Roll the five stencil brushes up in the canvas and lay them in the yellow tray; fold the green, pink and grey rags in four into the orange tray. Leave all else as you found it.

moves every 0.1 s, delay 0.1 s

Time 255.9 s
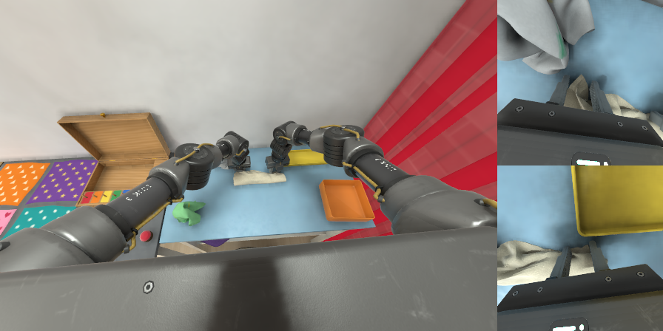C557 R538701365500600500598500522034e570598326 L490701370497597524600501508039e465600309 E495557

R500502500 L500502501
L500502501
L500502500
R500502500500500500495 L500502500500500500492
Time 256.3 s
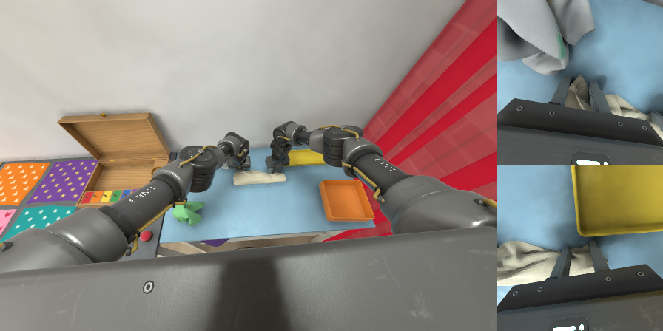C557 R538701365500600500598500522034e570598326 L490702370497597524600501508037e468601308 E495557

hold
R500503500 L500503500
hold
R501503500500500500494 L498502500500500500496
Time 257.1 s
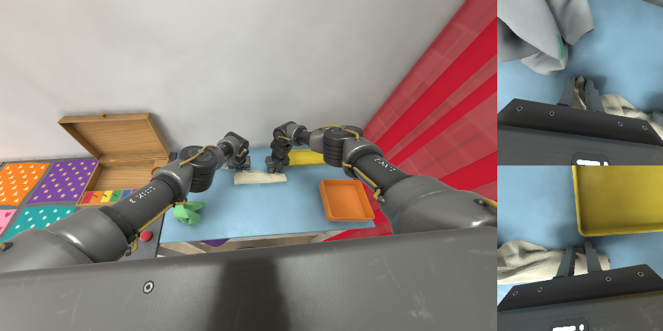C557 R538701365499600500598501522019e571598326 L490702370498597524600500508019e470601307 E495557

L500502500
R501503500500500499494 L500502500500500500496
hold
R502503500
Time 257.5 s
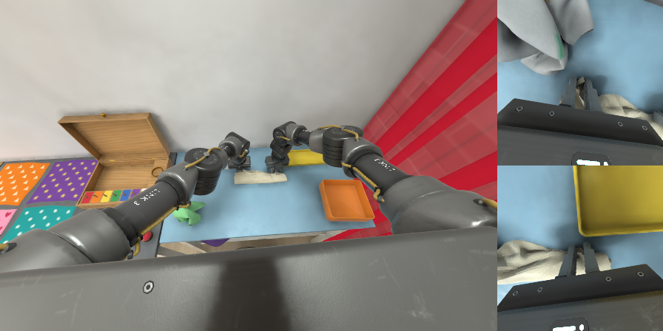C557 R538701365500600500598501522014e570598326 L490702370498597524600500508015e471601306 E495557

hold
R502503500500500500495 L499502500500500500495
hold
R502503500500500499497 L498502500500500501497
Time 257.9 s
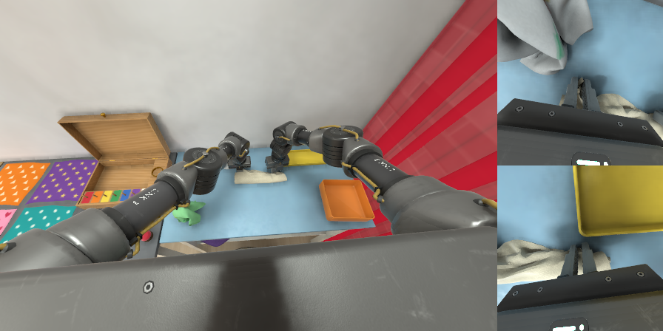C557 R538701365499600500598501521009e570598326 L490702370498597524600500508010e470601307 E495557

hold
hold
L499503500
hold
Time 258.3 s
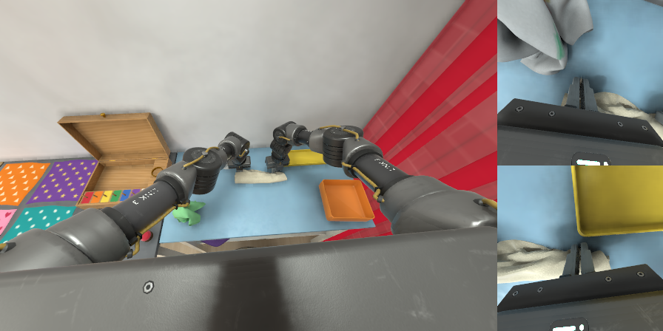C557 R538701365500600500598500521005e570598326 L490702370498597524600500507005e470601307 E495557

L499503500500500500495
hold
L498502500
hold
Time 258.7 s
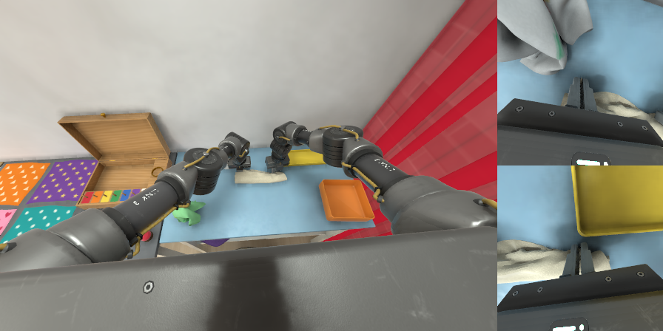C557 R538701365500600500598500521005e570598326 L490702370498597524600500507004e471601306 E495557

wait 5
L498503500
hold
hold
L498502500
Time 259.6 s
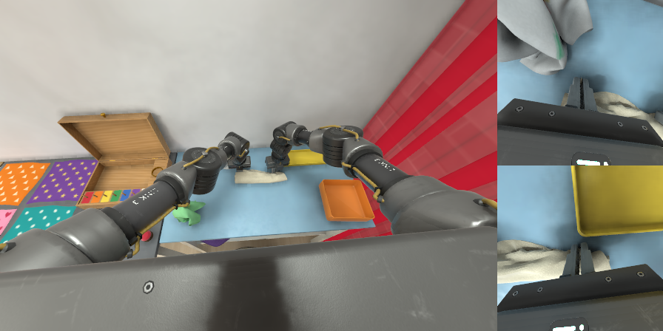C557 R538701365500600500598500521005e570598326 L490702370498597524600500507004e470601307 E495557

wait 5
L498503500
hold
hold
L498502500
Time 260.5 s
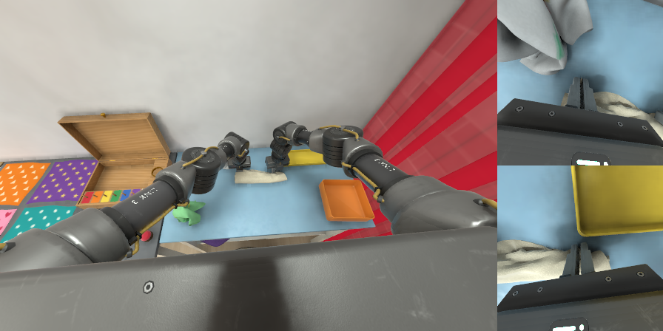C557 R538701365500600500598500521005e570598326 L490702370498597524600500507004e470601307 E495557

hold
hold
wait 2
L498503500
hold
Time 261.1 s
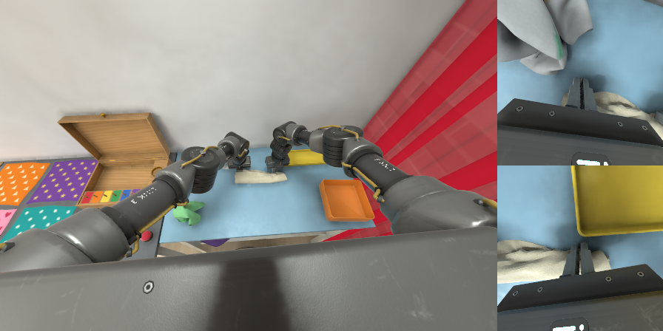C557 R538701365500600500598500521005e570598326 L490702370498597524600500507004e469601307 E495557

hold
L498502500
hold
hold
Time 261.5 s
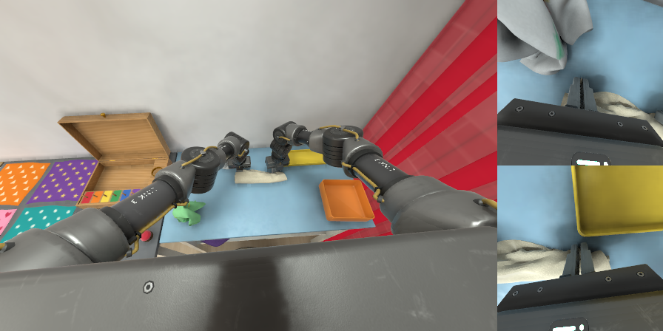C557 R538701365500600500598500521005e570598326 L490702370498597524600500507004e469601307 E495557

hold
L498503500
hold
hold
L498502500
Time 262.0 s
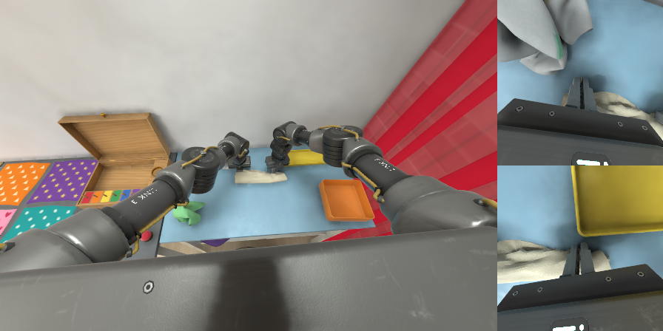C557 R538701365500600500598500521005e570598326 L490702370498597524600500507004e469601307 E495557

hold
hold
hold
L498503500
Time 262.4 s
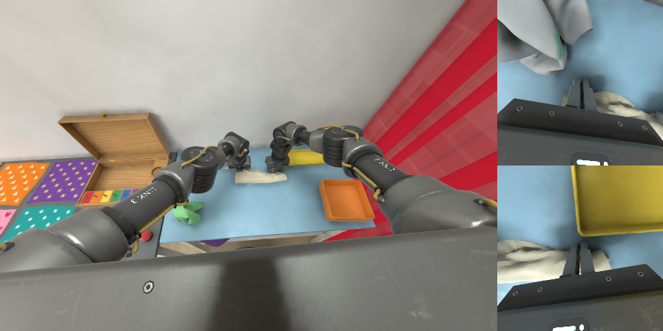C557 R538701365500600500598500521005e570598326 L491702370498597524600500507004e469601307 E495557

hold
hold
L498502500
hold
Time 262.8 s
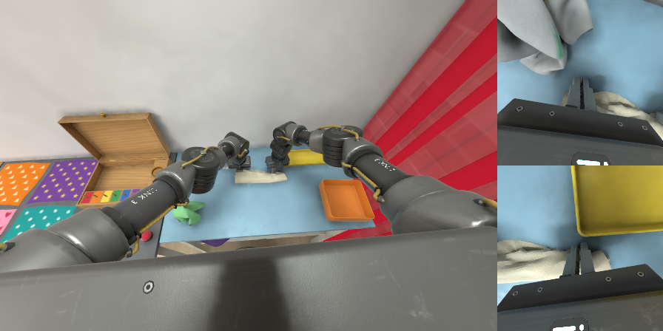C557 R538701365500600500598500521005e570598326 L490702370498597524600500507004e469601307 E495557

hold
L498503500
hold
L498502500
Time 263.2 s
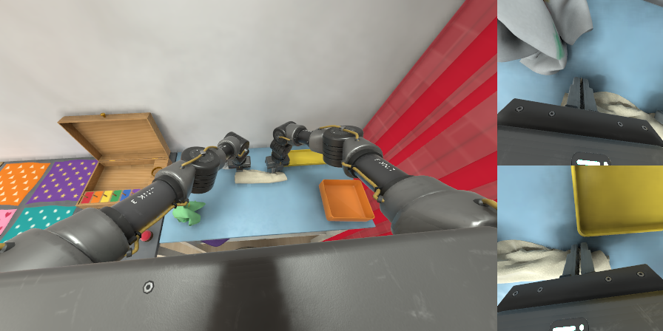C557 R538701365500600500598500521005e570598326 L490702370498597524600500507004e469601307 E495557

hold
hold
L498503500
hold
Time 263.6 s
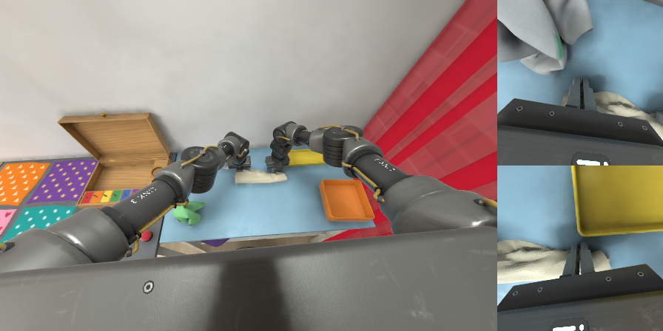C557 R538701365500600500598500521005e570598326 L491702370498597524600500507004e469601307 E495557

hold
R500502500 L497503499
R501501500 L497502498
R501497500 L497500495e477501508
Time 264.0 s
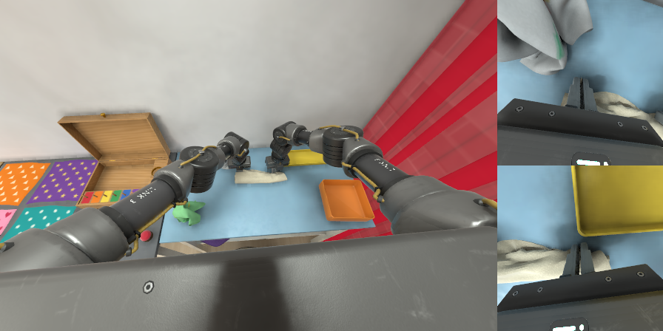C557 R538701365500600500598500521005e570598326 L490702370498597525600500507004e468601307 E495557

R501492500501500500500 L496493496e468503508
R501487499502501500495 L496485498500499500500e465501509
R501484498 L496480500502499500500
R501482499501502500500 L497481498
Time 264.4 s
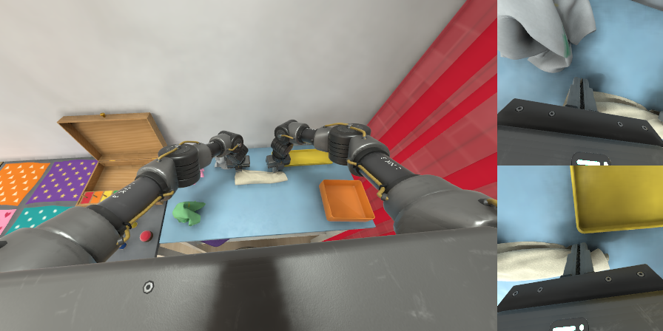C557 R539697364500600502598500521003e574597326 L489698369498597525600500508004e456601311 E495557

R502484500501502500500 L497484497501500500500
R501486499501501500500 L497486497501500500500
R501489499 L497488497
R500492500 L498492498
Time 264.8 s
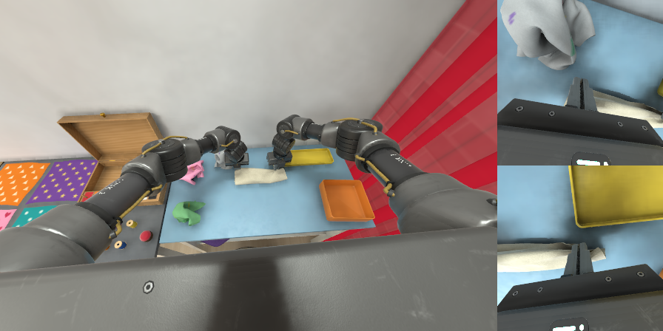C557 R539691364500600503598499519002e579593327 L488691368497596527600500508004e446599313 E495557

R501496500
L500499500
hold
hold
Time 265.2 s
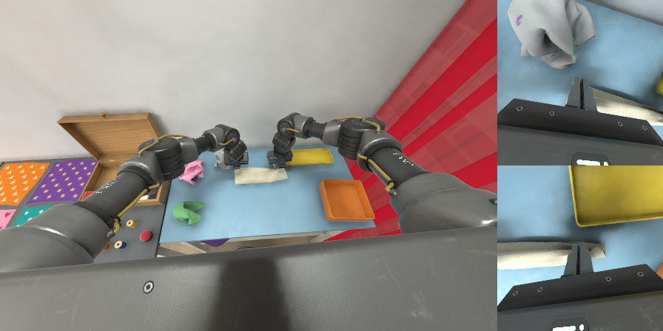C557 R539689364500600503598500519002e580592328 L488689367497596527600500508004e444598314 E495557

hold
R500499499501501500500 L499499499
R500498499 L500498498
R500496497502501500500 L500496495501500500500
R501493494503501500500 L501493492
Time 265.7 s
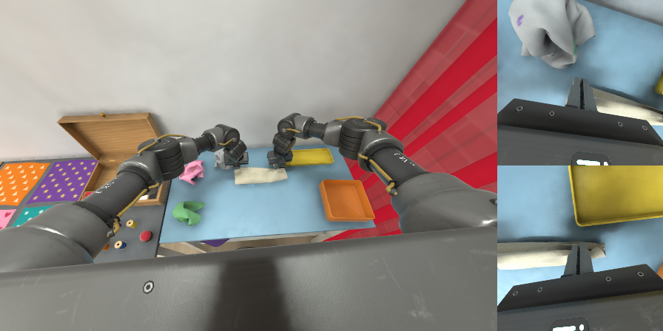C557 R539689364500600504598500518002e581592327 L488689367497596527600500509004e444598314 E495557

R500490492505501501500 L501490488
R501488490506501501500 L501488487501500500500
R501488489506502501500 L501487485
R501490488505502501500 L501489484501500501500
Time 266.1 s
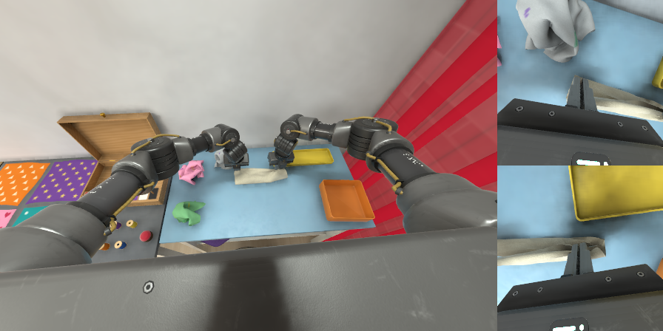C557 R539685361499599511599499516002e588591326 L488685363498596529600500508004e439598314 E495557

R500492486505502501500 L502490483
R501493484506502500500 L502492482501500500500e494499500
R501494483506503501500 L501493482502500500500
R501495483506503501500 L501494482
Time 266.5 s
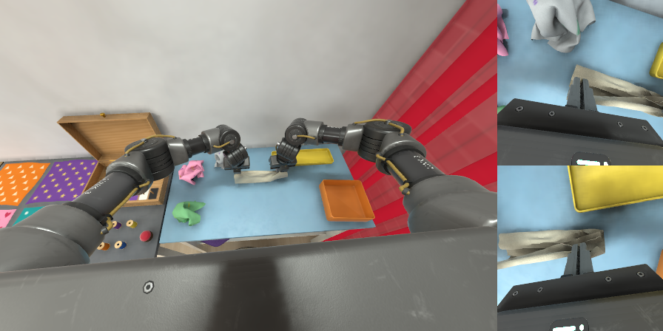C557 R539682355498598519599499513002e595592324 L489681356497595530600500508004e435598314 E495557

R501496484505502501500e509501496 L502494482501500500500
R502496485505502500500e508500497 L502494483502500500500
R501496488505502501500e506501497 L501495484
R500497489504501501500 L500496487501500501500
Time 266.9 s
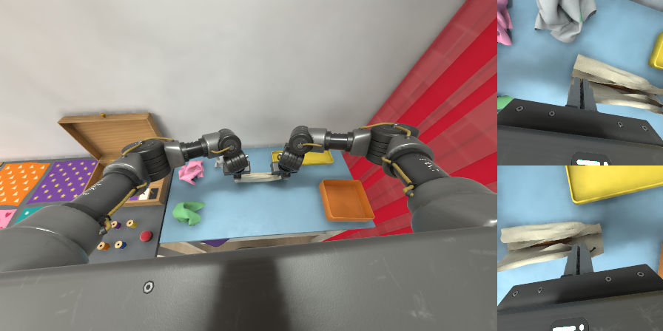C557 R540680349498596527600500510002e599593322 L490678348497594533600500508004e433600313 E495557

R501498493502501500500 L500498492
L501499496
hold
R500500500 L500500499
